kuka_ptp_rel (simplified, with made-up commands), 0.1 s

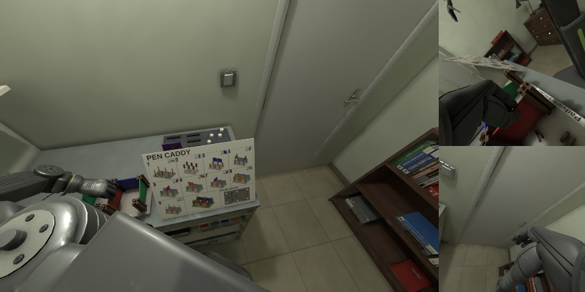R joints -23 134 45 93 111 -68 35, 525 -265 563, 0 0 -100, 100 0 0, 81, tips 13 -10 103, 18 89 104, 3 90 105, -11 90 102, -24 88 86. L joints 89 116 -133 85 147 -63 -131, 169 531 90, 11 -8 -99, -42 90 -12, 0, tips 13 -32 104, 20 -44 106, 4 -43 104, -10 -41 102, -23 -41 91. Torso joints 929. Base. Head 23 49. Camera 123 31 677, 61 26 -75, 39 -92 0

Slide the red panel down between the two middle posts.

L: SET_thumb({thumb_x 1.0, thumb_y 5.0, thumb_z 1.5})
L: SET_index({index_x 0.9, index_y -4.1, index_z 1.5})
L: SET_middle({middle_x 0.0, middle_y -1.6, middle_z 0.5})
L: SET_ring({ring_x -0.1, ring_y -1.1, ring_z 0.0})
